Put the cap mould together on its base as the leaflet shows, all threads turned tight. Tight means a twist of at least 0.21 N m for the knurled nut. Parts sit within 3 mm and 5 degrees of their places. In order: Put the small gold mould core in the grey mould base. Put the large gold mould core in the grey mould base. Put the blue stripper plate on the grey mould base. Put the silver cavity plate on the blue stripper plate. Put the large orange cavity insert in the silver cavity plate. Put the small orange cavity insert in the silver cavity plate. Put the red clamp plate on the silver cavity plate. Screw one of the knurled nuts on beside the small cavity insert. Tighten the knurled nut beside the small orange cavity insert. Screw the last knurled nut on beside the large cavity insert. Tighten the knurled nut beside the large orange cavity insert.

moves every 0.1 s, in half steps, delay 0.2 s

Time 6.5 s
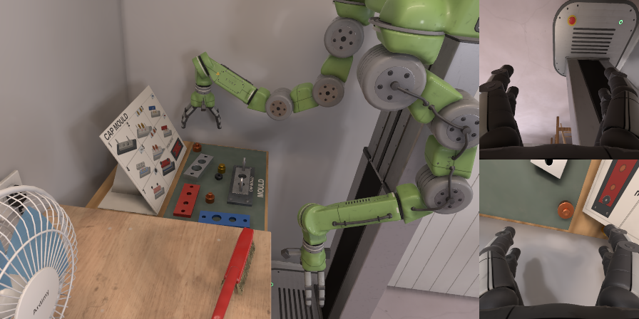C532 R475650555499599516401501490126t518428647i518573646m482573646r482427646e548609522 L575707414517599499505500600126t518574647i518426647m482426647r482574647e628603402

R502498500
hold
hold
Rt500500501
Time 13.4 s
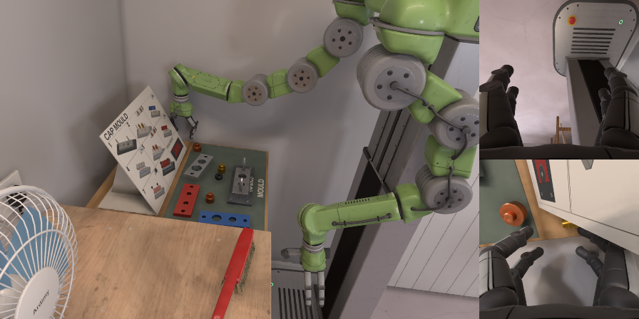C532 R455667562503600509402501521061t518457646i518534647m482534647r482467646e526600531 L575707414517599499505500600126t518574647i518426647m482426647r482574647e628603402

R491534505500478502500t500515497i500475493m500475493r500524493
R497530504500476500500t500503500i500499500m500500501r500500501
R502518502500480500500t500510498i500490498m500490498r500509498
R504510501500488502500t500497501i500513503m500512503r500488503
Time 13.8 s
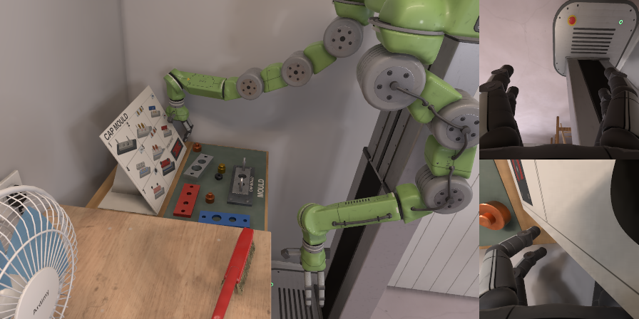C532 R451673563502600509401500514041t518468646i518525645m482525645r482476645e521596532 L575707414517599499505500600126t518574647i518426647m482426647r482574647e628603402

R502502498i500509502
Ri500510502
Rt500498501
Rt500502500i500497500m500497500r500503500
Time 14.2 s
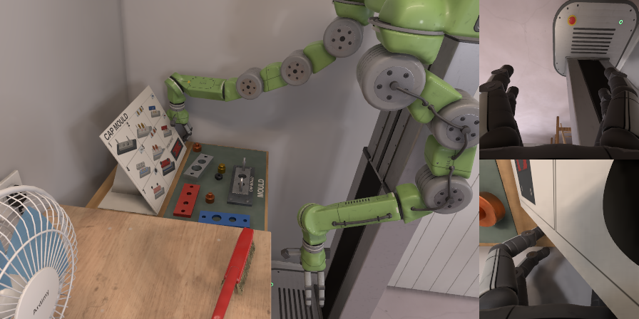C532 R451676564500600509400500505040t518471646i518527646m482526646r482474646e522596533 L575707414517599499505500600126t518574647i518426647m482426647r482574647e628603402

Rt500508500i500490500m500490500r500509500
Rt500512500i500488500m500488500r500511500
Rt500511500i500493500m500495500r500506500
R500498500502500500500t500497500i500494500m500495500r500504500
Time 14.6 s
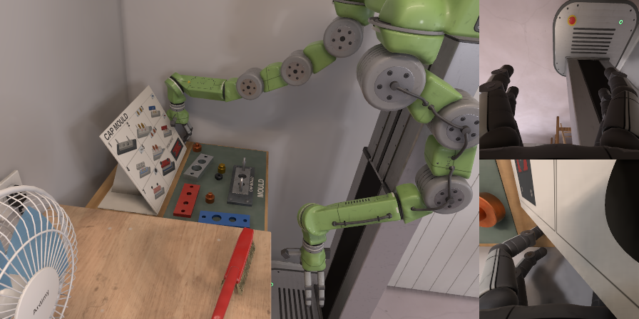C532 R451676563500600509400500505039t518472646i518527647m482526647r482474646e522597532 L575707414517599499505500600126t518574647i518426647m482426647r482574647e628603402

Rt500502499i500494498m500497499r500502499
R502498498t500507498i500487496m500490497r500508498
Rt500514496i500484494m500486494r500514495
Rt500514495i500483493m500486494r500513495
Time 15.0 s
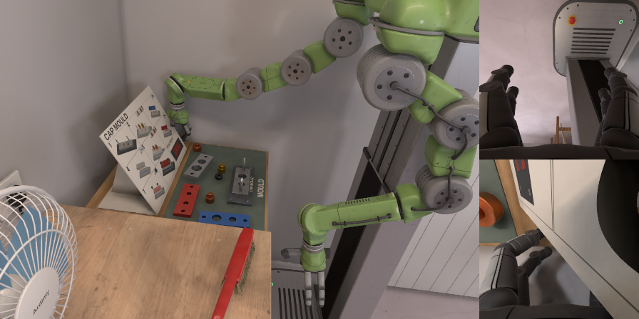C532 R450676564500599510400500505030t518476647i518521647m482518647r482481646e521596532 L575707414517599499505500600126t518574647i518426647m482426647r482574647e628603402

Rt500514495i500482493r500510496
R504492499m500496499
R511486498500502500500r500504499
R523472498
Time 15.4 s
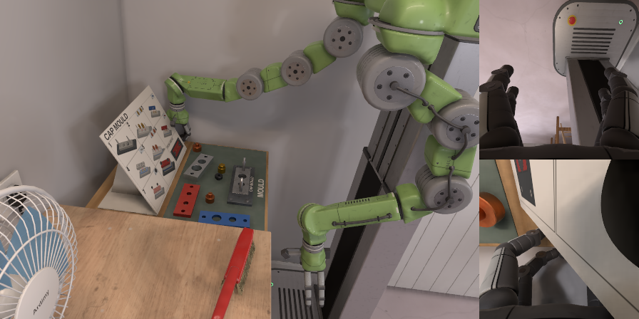C532 R451676564500600510400500505027t518478646i518521647m482506641r482493642e522597532 L575707414517599499505500600126t518574647i518426647m482426647r482574647e628603402

R537462496500502500500
R550456492
R559458490500496498500
R561466486500484498500
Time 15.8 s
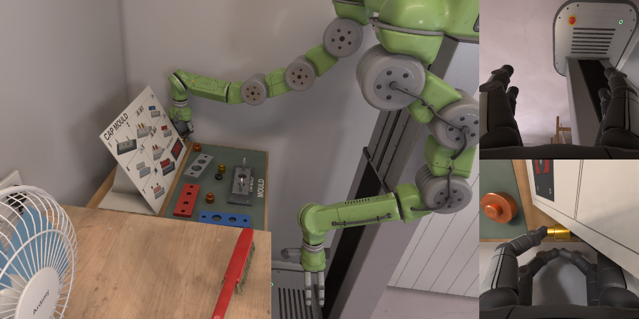C532 R455671563500600510400500506027t518478646i518521647m482506642r482493642e527602531 L575707414517598499505500600126t518574647i518426647m482426647r482574647e628603402

R562476482500472498500
R563484476500456498500
R560490471498444498500
R560498468496432497500
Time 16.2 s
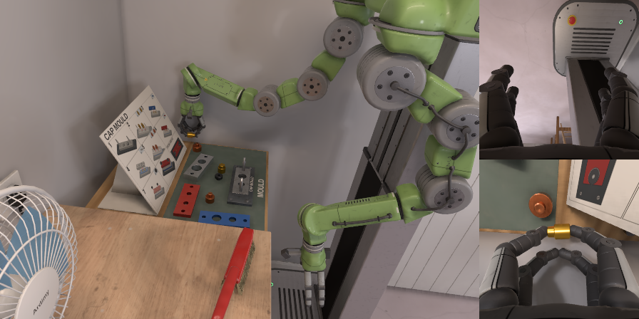C532 R467664560499599510400499495027t518478646i518521647m482506642r482493642e540610527 L575707414517599499505500600126t518574647i518426647m482426647r482574647e628603402

R559504465496422497500
R559508465498416498500
R556512467498416498500
R554516469499420496500
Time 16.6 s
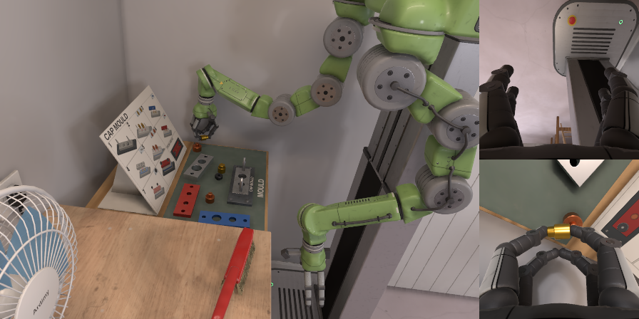C532 R479663553495600507414500449027t518478646i518521647m482506642r482493642e553615522 L575707414517599499505500600126t518574647i518426647m482426647r482574647e628603402

R550518470499424496500
R547522471499434496500
R547526475498444498500
R542528477498458498500
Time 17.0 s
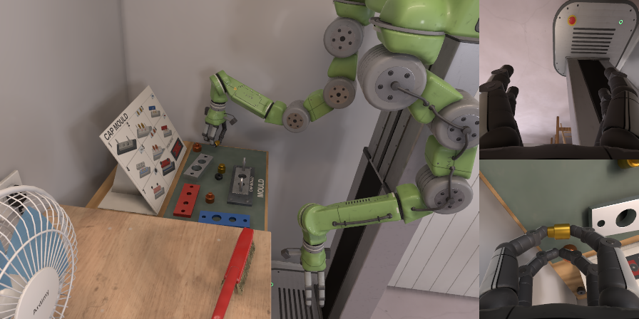C532 R491666547494600503457500410027t518478646i518521647m482506642r482493642e565618518 L575707414517599499505500600126t518574647i518426647m482426647r482574647e628603402

R538526480500472498500
R525520486500484498500
R515514492500492500500
R507512497
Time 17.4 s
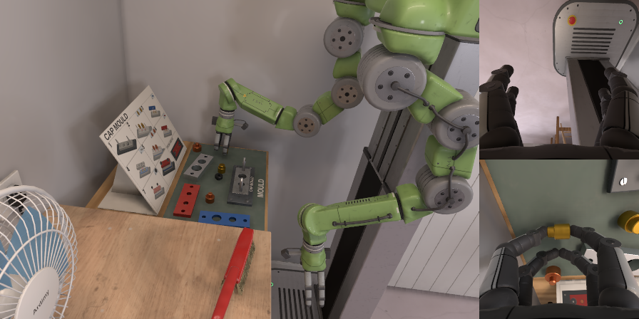C532 R499672542495600501488500401027t518478646i518521647m482506642r482493642e574620514 L575707414517599499505500600126t518574647i518426647m482426647r482574647e628603402

R502510498
R500506500
R500502500
Re498486502
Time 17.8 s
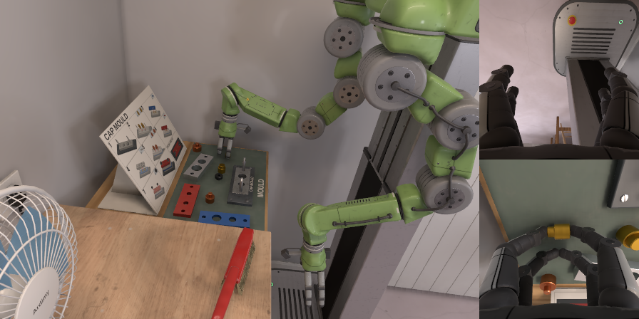C532 R502675540495600501492500400027t518478646i518521647m482506642r482493642e577621513 L575707414517599499505500600126t518574647i518426647m482426647r482574647e628603402

hold
hold
hold
R500500500t500510497i500486496m500497499r500503499
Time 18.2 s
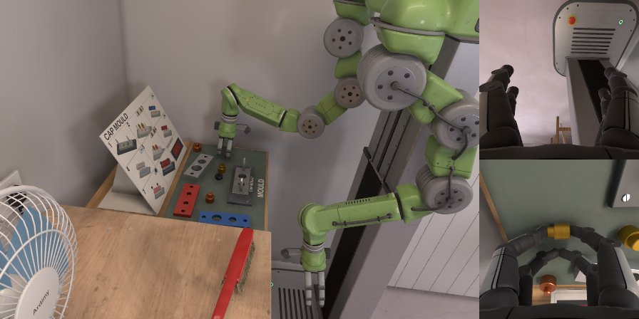C532 R501676541495600501492500400027t518478646i518521647m482506642r482493642e576620513 L575707414517599499505500600126t518574647i518426647m482426647r482574647e628603402

Rt500503499i500495499m500499500r500501500
R500492500t500499500i500501500m500501500r500499500
R502482500500506500500t500499500i500501500m500501500r500499500
R503464505500530498500t500498500i500502500m500502500r500498500
R507452507498556498500t500498500i500502500m500503500r500497500e493484503 Le500502500
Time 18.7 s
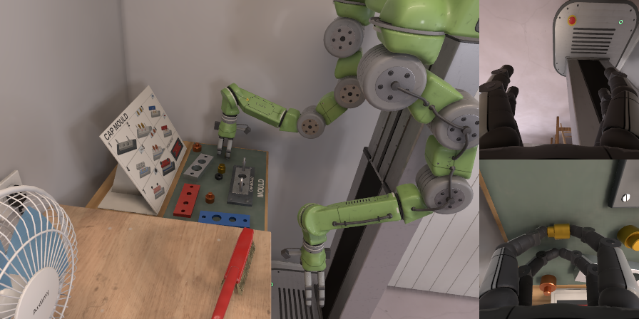C532 R501675541495600501492500400029t518477647i518522647m482506642r482492643e576620513 L575707414517599499505500600126t518574647i518426647m482426647r482574647e628603402

R508456513498582498500t500495499i500505499m500510501r500490501
R511472516499602496500t500495500i500505500m500516503r500485503
R511490518497610495500t500497500m500516503r500485503
R511502518496610497500i500502500m500512503r500489502
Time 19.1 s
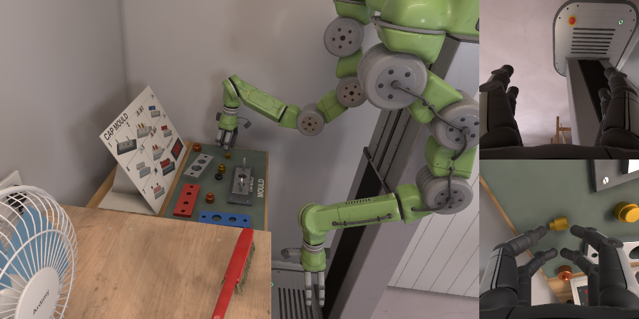C532 R503667542496600502455500410034t518474647i518525647m482510643r482488643e576617514 L575707414517599499505500600126t518574647i518426647m482426647r482574647e628604402

R509514518496606499500r500494501
R510518516498598500500m500504501
R508516512498570498500r500498501
R505510505498540500500
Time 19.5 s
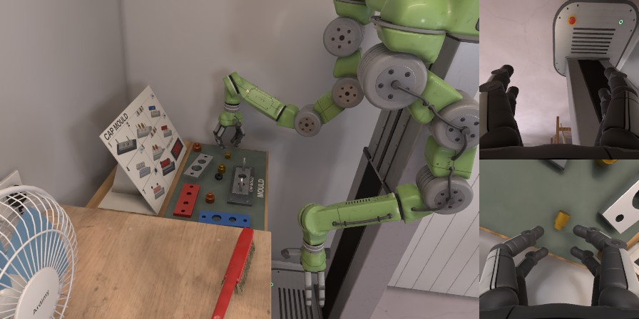C532 R505667546499600501405500470041t518471647i518528647m482526646r482473646e574619515 L575707414517599499505500600126t518574647i518426647m482426647r482574647e628604402

R502504502500518500500
hold
hold
hold
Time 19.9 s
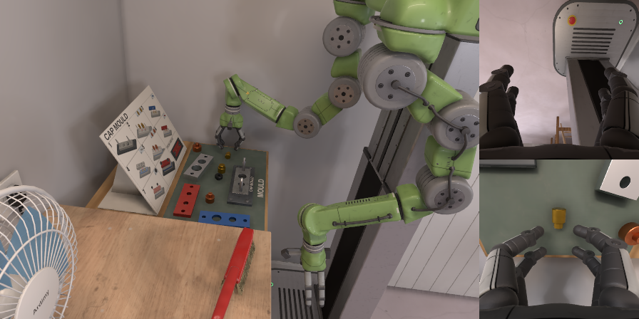C532 R506669548500600500400500505041t518471647i518528647m482528646r482472647e574621515 L575707414517599499505500600126t518574647i518426647m482426647r482574647e628604402

hold
hold
R500500500
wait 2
R502510502500506500500t500503500i500497500m500497500r500503500
R504520503500510500500t500505500i500495500m500495500r500506500
R504526503500508500500t500505500i500495500
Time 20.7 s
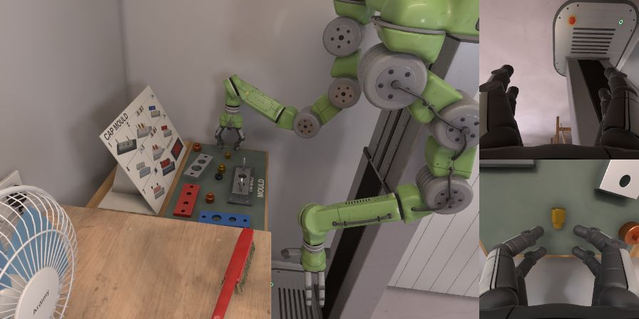C532 R506669548500600500400500506041t518471647i518528647m482528646r482471647e574621515 L575707414517599499505500600126t518574647i518426647m482426647r482574647e628604402

R502526500t500505500i500495500m500495500r500506500
R500520500t500501500i500498500m500499500r500502500
R500512500t500505499i500493498m500493498r500507498
R500506500t500502500i500498500m500498500r500502500
